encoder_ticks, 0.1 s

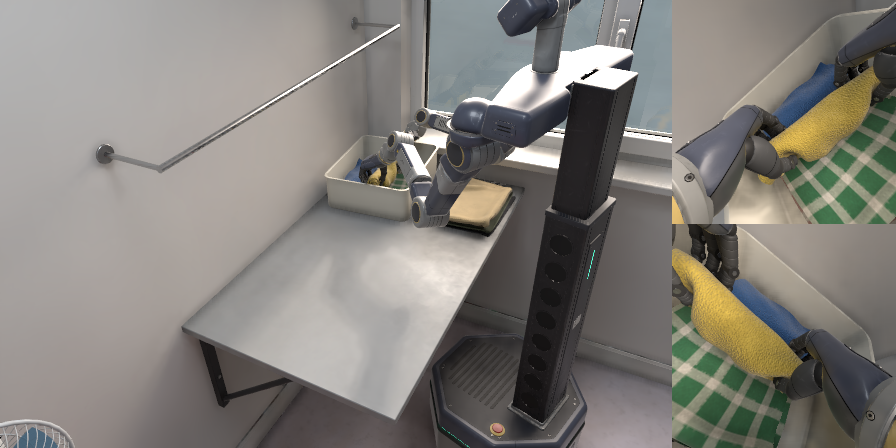R joints 9 43 -10 48 36 -62 -37, 654 -155 816, -3 14 -99, 86 51 4, 18, tips 15 33 124, 21 66 125, 4 65 125, -12 61 122, -27 63 109. L joints -17 34 -16 71 -14 -68 43, 602 -6 852, 9 -8 -99, -99 -12 -8, 23, tips 16 -26 125, 21 -64 125, 4 -63 126, -12 -58 122, -28 -59 109. Torso joints 601. Base. Camera -543 1229 1808, 62 -55 -56, -70 -71 -7
2156,2541,1936,2598,2459,1337,1623,18,15,33,124,21,66,125,4,65,125,-12,61,122,-27,63,109,1854,2434,1865,2850,1890,1274,2536,23,16,-26,125,21,-64,125,4,-63,126,-12,-58,122,-28,-59,109,601,0,0,2048

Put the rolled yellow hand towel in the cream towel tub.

2162,2547,1931,2609,2456,1322,1609,3,15,37,122,21,63,125,4,65,124,-12,61,122,-27,63,109,1855,2430,1866,2852,1892,1280,2537,8,15,-29,124,21,-62,124,4,-63,125,-12,-58,122,-28,-59,109,601,0,0,2048
